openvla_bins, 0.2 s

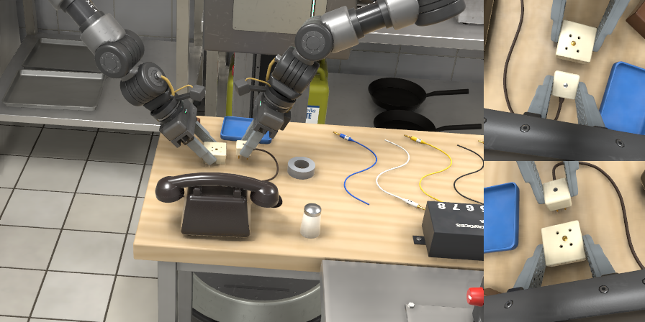R -68 -22 1728, 63 64 43, -2 57 -82, 50. L 10 -32 1713, -47 72 52, 2 -58 82, 31. Camera 985, 5 -82 -57

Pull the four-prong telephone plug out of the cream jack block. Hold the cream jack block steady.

128 128 128 128 128 128 92 128 131 131 128 128 128 0
